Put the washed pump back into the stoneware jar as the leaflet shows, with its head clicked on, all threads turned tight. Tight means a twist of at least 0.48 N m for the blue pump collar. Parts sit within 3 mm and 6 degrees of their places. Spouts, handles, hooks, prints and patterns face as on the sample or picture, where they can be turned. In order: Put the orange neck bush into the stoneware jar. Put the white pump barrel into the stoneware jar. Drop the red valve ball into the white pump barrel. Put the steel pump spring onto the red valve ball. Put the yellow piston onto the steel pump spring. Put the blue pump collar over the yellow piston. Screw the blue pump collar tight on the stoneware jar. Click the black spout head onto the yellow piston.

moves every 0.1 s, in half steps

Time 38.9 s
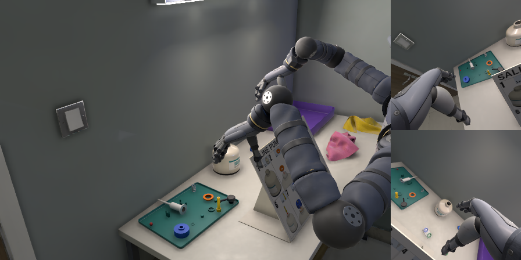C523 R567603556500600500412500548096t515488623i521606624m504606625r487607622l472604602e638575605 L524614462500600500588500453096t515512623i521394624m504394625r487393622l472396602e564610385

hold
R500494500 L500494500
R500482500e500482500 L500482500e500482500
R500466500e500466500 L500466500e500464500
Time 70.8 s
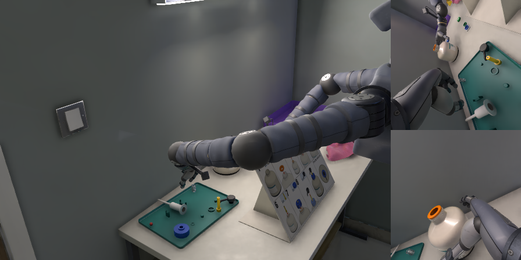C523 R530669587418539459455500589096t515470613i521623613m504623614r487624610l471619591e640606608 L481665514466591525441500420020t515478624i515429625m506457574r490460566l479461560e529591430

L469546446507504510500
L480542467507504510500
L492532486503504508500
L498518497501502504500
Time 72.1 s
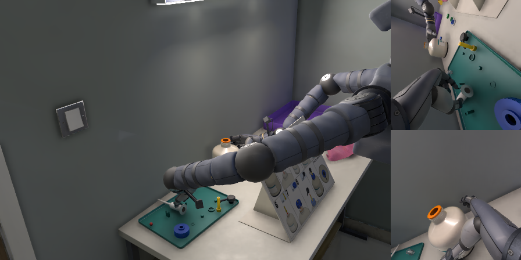C523 R530669587418539459455500589096t515470613i521623613m504623614r487624610l471619591e640606608 L476678506461587531438500422015t515474624i516432625m506457574r490460565l478461559e530597429

L500530500t500500501i499500500m500500501r500500501e504526505
L502528499t500494499i500506499m500500498r500500499l500500499e504526505
L502520499t500503501i500497501m500500501r500500501l500500501e502518503
L499510498e503512500
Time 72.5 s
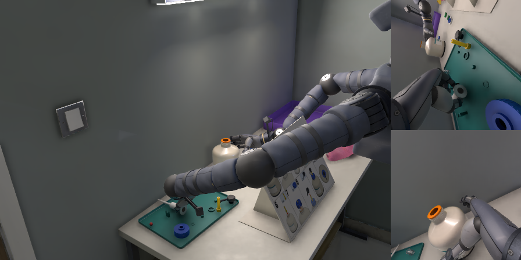C523 R530670587418539459455500589096t515470613i521623613m504623614r487624610l471619591e640606608 L476684505461586531438500422012t515472624i515433625m506457573r490460566l478461559e530602430

L500504500t500505501r500500501
hold
Lt500501500
Lt500493500i499505500
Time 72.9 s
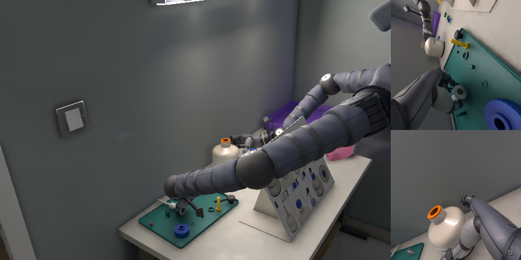C523 R530669587418539459455500589096t515470613i521623613m504623614r487624610l471619591e640606608 L476684505461586531438500422016t515475625i515431626m506457574r490460566l478461560e531603430

hold
Li500506500
Lt500499500
Lt501494498i501507498m500500499r500500499l501500499
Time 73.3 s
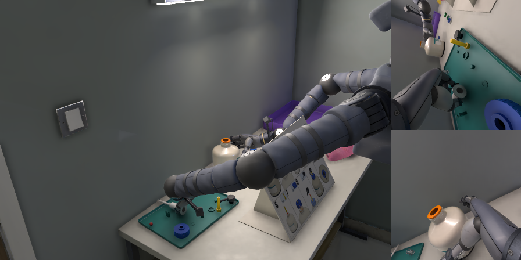C523 R530669587418539459455500589096t515470613i521623613m504623614r487624610l471619591e640606608 L476684505461586531438500422010t515471625i515435626m506457574r490460566l478461560e531603430

Lt501488496i502511496m500500497r500500497l501500497
Lt501484495i502515495
Li502514496m500500497r500500497l501500497
Lt501486496m500500497r500500497l501500497
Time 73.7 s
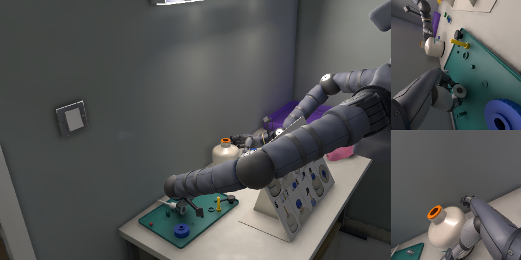C523 R530669587418539459455500589096t515470613i521623613m504623614r487624610l471619591e640606608 L476684505461586531438500422008t515469624i515436625m507457571r490460563l479461556e531603430

Lm500500497r500500497
Lm500500497r500500497l500500498
Lm500500497r500500497l500500498
hold
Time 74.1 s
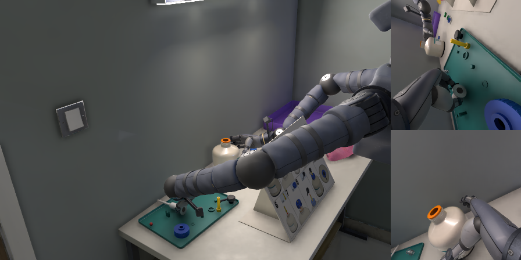C523 R530669587418539459455500589096t515470613i521623613m504623614r487624610l471619591e640606608 L476684505461586531438500422008t515469624i515436625m507456567r490460559l479461554e531603430

L500494500m500500497r500499498l500499498
L500486500
L500476500500498497500m500500497r500499498
L500468500501496494500
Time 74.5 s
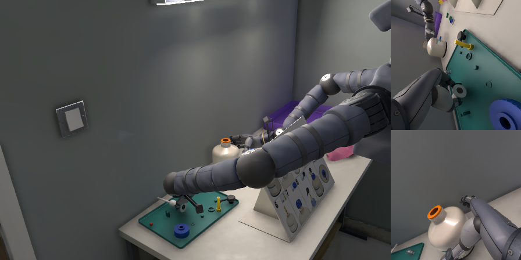C523 R530669587418539459455500589096t515470613i521623613m504623614r487624610l471619591e640606608 L476680505462587531439501421008t515469624i515436625m507456564r491460557l479460552e531602429

L500460500502490489500m500499498r499499499l500499499
L501450504503484480500
L504448512502480473500
L511448524503478470500r500498499l500499499
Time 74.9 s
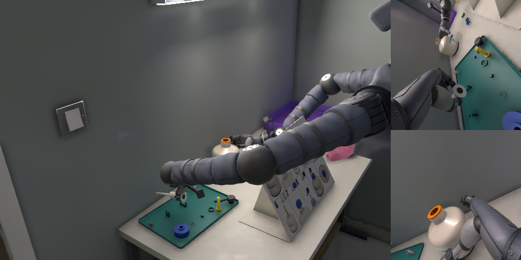C523 R530669587418539459455500589096t515470613i521623613m504623614r487624610l471619591e640606608 L477670507472592528450511414009t515469624i515436625m507455563r490459557l478459551e531598427

L520450540504476469500
L528448554505476471500e493478508
L536450561504478472500
L536454561504478472500
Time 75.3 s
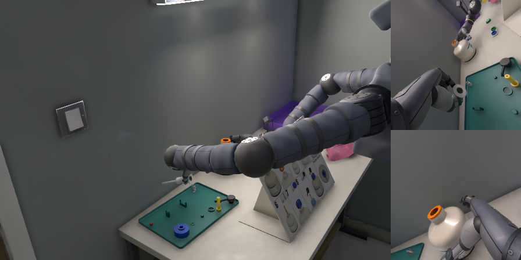C523 R530669587418539459455500589096t515470613i521623613m504623614r487624610l471619591e640606608 L484659519488595528470523408009t515469624i515436625m507455563r490457556l478458550e530594429

L534460557504478472500
L531460557504478472500
L532460559505476471500
L532460559505476471500
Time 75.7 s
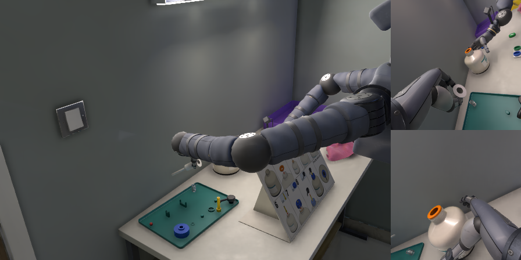C523 R530669587418539459455500589096t515470613i521623613m504623614r487624610l471619591e640606608 L492651532504595530492530405009t515469624i515436625m507455563r490457556l478458550e528592431

L532460556504478469500
L532460556504478469500e492482519
L532462556504476472500e492478519
L532460556504476472500e491480522
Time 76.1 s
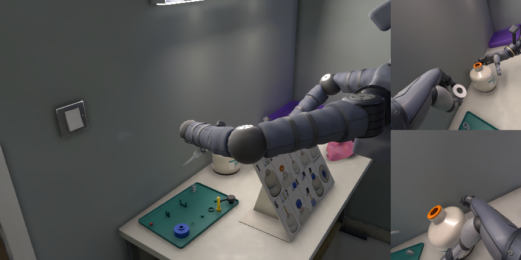C523 R530669587418539459455500589096t515470613i521623613m504623614r487624610l471619591e640606608 L499642544519592535516532407009t515469624i515436625m507455563r490457556l478458550e526589436

L532462556504476469500e491478524
L532462556504476469500
L532462556505478471500
L534462555504478472500
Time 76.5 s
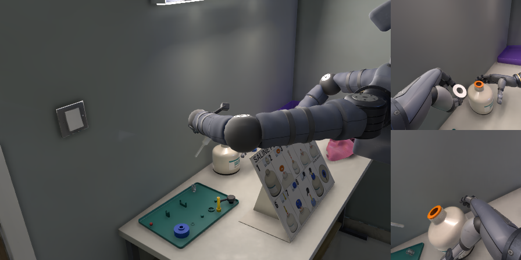C523 R530669587418539459455500589096t515470613i521623613m504623614r487624610l471619591e640606608 L507633557533584542539529413009t515469624i515436625m507455563r490457556l478458550e525584441

L534462555503476470500
L534460555504476469500
L534462557505476471500
L536460561504478472500
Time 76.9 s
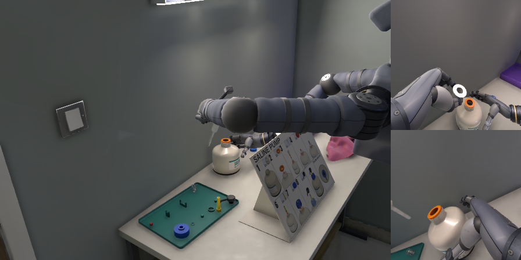C523 R530669587418539459455500589096t515470613i521623613m504623614r487624610l471619591e640606608 L515624570542575552559520422009t515469624i515436625m507455563r490457556l478458550e524575449

L536464561504478472500
L535472556503476470500
L528486544503476470500
L519502528504478472500t502486496
